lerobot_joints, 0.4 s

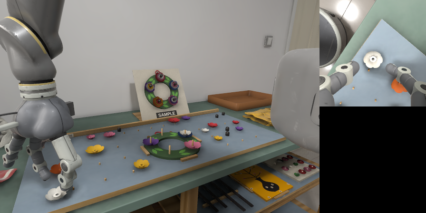R joints -42 48 -8 102 1 36 -6, 501 320 73, 0 -1 -100, 91 41 -1, 50, tips 0 -38 176, 30 124 157, 0 36 179, -30 125 157. Torso joints 812. Base. Camera 79 352 327, 77 -58 -27, -60 -80 0
{"j1.pos": -42.5, "j2.pos": 48.0, "j3.pos": -8.0, "j4.pos": 101.8, "j5.pos": 1.3, "j6.pos": 36.4, "j7.pos": -5.6, "grip.pos": 33, "thumb_x.pos": 0.0, "thumb_y.pos": -37.9, "thumb_z.pos": 176.2, "index_x.pos": 30.3, "index_y.pos": 124.5, "index_z.pos": 157.0, "middle_x.pos": 0.0, "middle_y.pos": 35.5, "middle_z.pos": 178.6, "ring_x.pos": -30.3, "ring_y.pos": 124.6, "ring_z.pos": 157.0, "t1.pos": 811.6, "forward.pos": 0.0, "left.pos": 0.0, "turn_left.pos": 0.0}

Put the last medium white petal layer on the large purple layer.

{"j1.pos": -42.2, "j2.pos": 48.6, "j3.pos": -7.6, "j4.pos": 101.6, "j5.pos": 1.7, "j6.pos": 35.5, "j7.pos": -5.6, "grip.pos": 33, "thumb_x.pos": 0.0, "thumb_y.pos": -38.4, "thumb_z.pos": 176.2, "index_x.pos": 30.3, "index_y.pos": 124.3, "index_z.pos": 157.3, "middle_x.pos": 0.0, "middle_y.pos": 35.3, "middle_z.pos": 178.6, "ring_x.pos": -30.3, "ring_y.pos": 124.7, "ring_z.pos": 156.6, "t1.pos": 811.6, "forward.pos": 0.0, "left.pos": 0.0, "turn_left.pos": 0.0}
